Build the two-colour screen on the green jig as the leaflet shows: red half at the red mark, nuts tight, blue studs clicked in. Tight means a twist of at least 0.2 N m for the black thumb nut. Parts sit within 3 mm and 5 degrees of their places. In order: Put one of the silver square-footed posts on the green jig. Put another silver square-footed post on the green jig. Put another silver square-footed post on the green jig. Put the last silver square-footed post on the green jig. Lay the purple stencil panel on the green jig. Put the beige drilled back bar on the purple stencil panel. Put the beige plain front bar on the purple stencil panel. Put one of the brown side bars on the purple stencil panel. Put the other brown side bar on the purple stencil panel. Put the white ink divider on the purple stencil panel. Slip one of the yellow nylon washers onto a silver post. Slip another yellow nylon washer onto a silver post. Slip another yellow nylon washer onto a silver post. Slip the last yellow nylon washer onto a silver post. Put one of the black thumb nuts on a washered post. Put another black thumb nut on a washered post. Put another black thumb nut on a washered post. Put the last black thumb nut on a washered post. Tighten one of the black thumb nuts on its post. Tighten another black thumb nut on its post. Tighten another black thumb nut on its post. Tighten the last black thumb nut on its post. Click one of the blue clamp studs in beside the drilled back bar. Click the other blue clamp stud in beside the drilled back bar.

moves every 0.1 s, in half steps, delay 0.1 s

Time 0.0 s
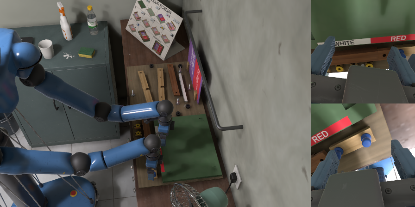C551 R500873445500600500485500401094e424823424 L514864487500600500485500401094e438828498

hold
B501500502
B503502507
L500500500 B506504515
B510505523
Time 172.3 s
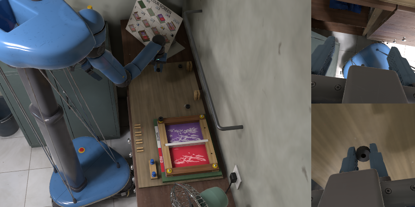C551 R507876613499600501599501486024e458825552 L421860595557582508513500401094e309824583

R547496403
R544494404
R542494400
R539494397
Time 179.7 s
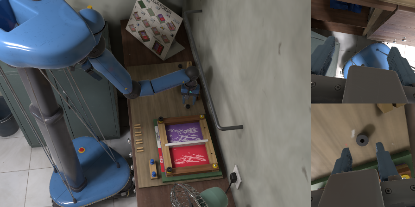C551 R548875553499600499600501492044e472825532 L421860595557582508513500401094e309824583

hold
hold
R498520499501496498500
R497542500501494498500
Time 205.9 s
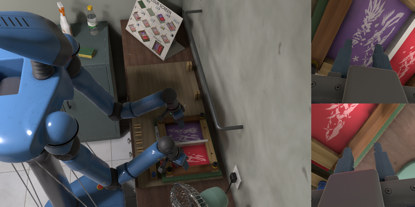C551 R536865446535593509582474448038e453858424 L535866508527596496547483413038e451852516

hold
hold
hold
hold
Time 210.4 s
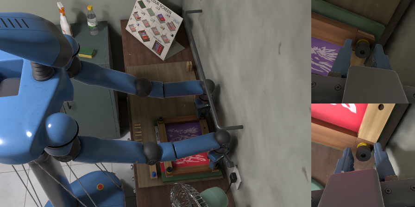C551 R576873452500600500578500562038e498816434 L566873529500600500595500532038e486813525

R497498500
L498498499
hold
R500498500
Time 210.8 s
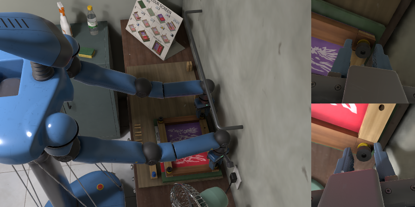C551 R576873452500600500578500562038e498816434 L565873529500600500595500532038e486814525

hold
hold
hold
R500500500500500500481 L499500502500500500480
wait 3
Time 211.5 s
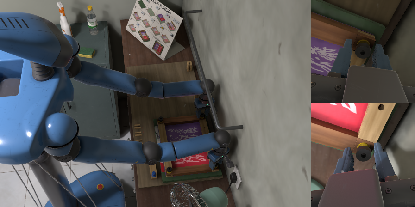C551 R576873452500600500578500562037e498816434 L565873529500600500595500532032e486813525

hold
hold
R500498500500526500500 L498500499500526500494
R500498500500574500493 L498500499500574500500
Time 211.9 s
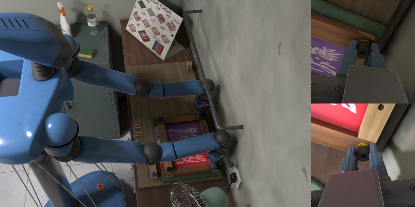C551 R576873452500600500580500560024e498816434 L565873529500600500596500529024e486813525

R500498500500606500504 L498500499500606500500
R500498500500616500500 L498500499497616500500
R500498500500618500500 L498500499499618502500
R499498502500618500500 L498500499499618502500
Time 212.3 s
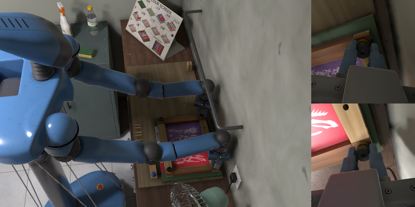C551 R576873453500600500599500486023e498815434 L566873529500600500588500453024e486814525

R500498500500616500500 L498500499499616502500
R500498500501618498500 L497500500499618502500
R500498500501618498500 L497500500499618502500
R500498500500618500500 L497500500500618500500
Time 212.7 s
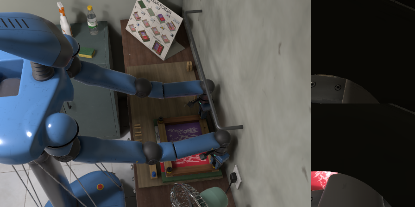C551 R576873453500600500551500414023e498815434 L566873529500600500518500402024e486814525

R500498500500618500500 L497500500500616500500
R500500500500616500500 L497500500499616502500
R500500500500618500500 L497500500499618502500
R500500500498618499500 L497500500500618500500
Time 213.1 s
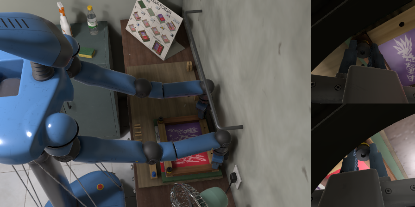C551 R576873453499600500465500406023e499815434 L566873528500600500435500424023e485814525

R498500499498616499500 L499500502500616500500
R498498499501616498500 L499500502502616501500
R501498498501592498510 L499500502502592501510
R501498498500544500500 L499500502500544500500
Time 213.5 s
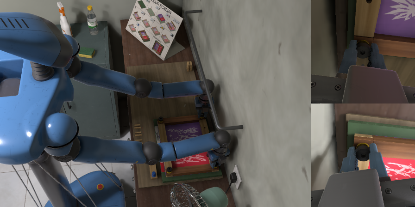C551 R576873453500600501406500466023e498816434 L565873528500600500400500500023e485814525

hold
hold
R499500502
hold
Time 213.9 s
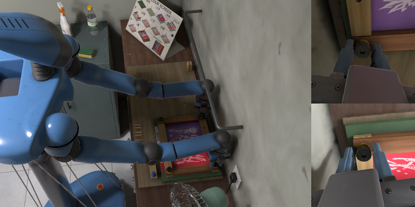C551 R576873452500600500403500476033e498815434 L565873529500600500401500511033e485815525

R498500499500474500500 L498498499500474500500
R498500499500426500500 L498498499500426500500
R500500500498394499500 L500500500502394501500
R500498500498384499500 L500500500502384501500
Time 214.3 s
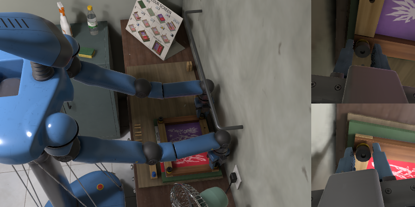C551 R576873452500600500418500443033e498815434 L565873529500600500403500474033e485815525

R499498502500382500500 L500498500501384498500
R499500502500382500500 L500498500501382498500
R500500500500384500500 L498498499500382500500
R498498499500384500500 L498498499500384500500
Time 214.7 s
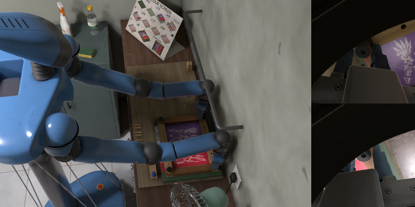C551 R576873453500600500493500400033e498816434 L565873529500600500460501409033e485814525

R498498499500382500500 L500500500500384500500
R500500500500382500500 L500500500500382500500
R500498500500384500500 L499498502500382500500
R500498500498384499500 L499498502500384500500
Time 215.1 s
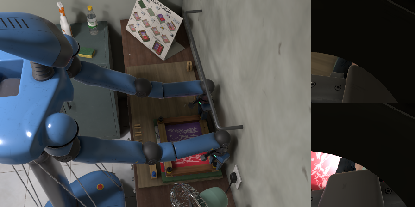C551 R576873453500600500573500432033e498816434 L565873528500600500546500411033e486814525

R500500500498382499500 L500500500501384498500
R499500502500382500500 L500498500501382498500
R498498499500410500485 L498498499500408500485
R498498499500458500500 L498500499500458500500
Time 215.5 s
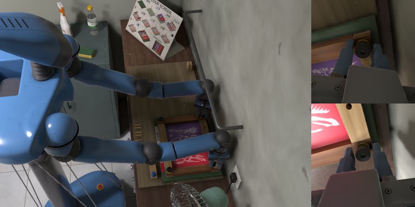C551 R576873453500600500599500512033e498816434 L565873529500600500597500478033e485814525

R500500500 L500500500500490500500
hold
R500500500500500500500
hold
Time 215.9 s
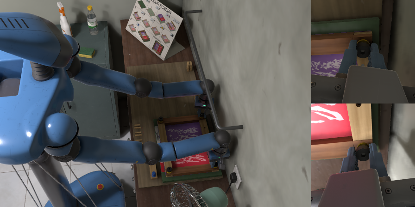C551 R576873452500600500597500522023e498816434 L565873529500600500599500488024e486814525

R500500500500526500494 L500500500500526500494
R500500500500572500500 L500500500500572500500
R500500500500602500500 L500500500500602500500
R500500500500612500500 L500500500500612500500
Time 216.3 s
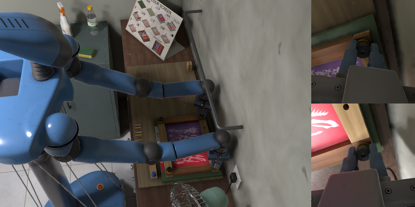C551 R576873452500600500599500487023e498815434 L565873529500600500589500454023e486814525

R500500500500614500500 L498500499500614500500
R500500500498612499500 L498500499499612502500
R500500500498612499500 L498500499499612502500
R500500500500612500500 L498500499499612502500
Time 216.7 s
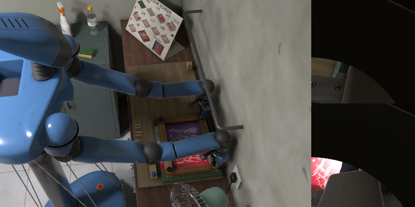C551 R576873453500600499555500417023e498815434 L565873529500600500523500403023e485814525

R500500500501614498500 L497500500499614502500
R501500498501614498500 L497500500499614502500
R501500498500614500500 L497500500499614502500
R501500498500614500500 L500500500500614500500
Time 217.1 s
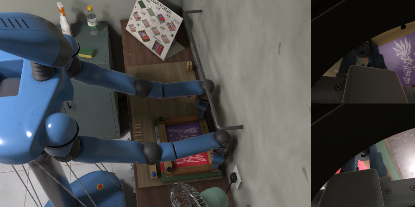C551 R576873453500600500472500404023e498816434 L565873529500600500441500419023e485814525

R501500498500612500500 L500500500500612500500
R501500498500614500500 L498500499500612500500
R500500500498614499500 L497500500499614502500
R500500500498612499500 L499500502499614502500
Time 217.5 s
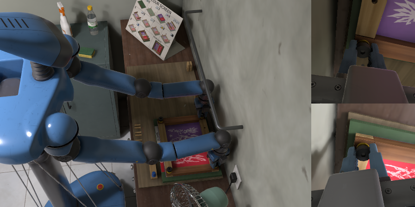C551 R576873453499600500409500459023e499815434 L565873529501600500400501492023e485815525

R500500500500588500510 L497500500500588500510
R501500498500542500500 L497500500500540500500
L498500499502510501500
hold
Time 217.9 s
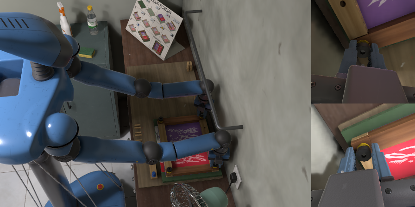C551 R576873452500600500400499508033e499815434 L565873529501600500409501542023e485815525

R497498500
hold
R499500502500474500500 L500498500500472500500
R500500500500426500500 L500498500500426500500
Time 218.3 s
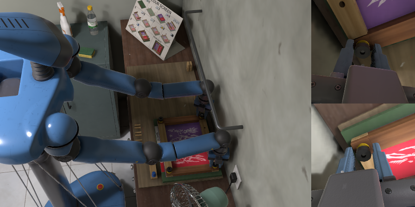C551 R576873453500600500400500505033e498815434 L565873528500600500408500539033e485815525

R500498500500394500500 L500498500500394500500
R500498500500384500500 L499498502500384500500
R500500500500382500500 L499498502500382500500
R498500499500382500500 L500500500500382500500
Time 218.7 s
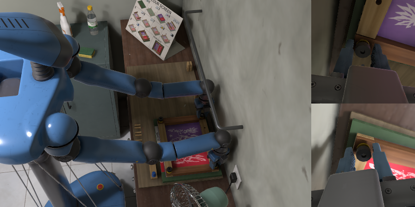C551 R576873453500600500426500433033e498815434 L565873529500600500407500462033e485814525

R498498499500382500500 L500500500501384498500
R500498500500384500500 L498498499501384498500
R500500500500384500500 L498498499500382500500
R499500502500382500500 L500500500500382500500
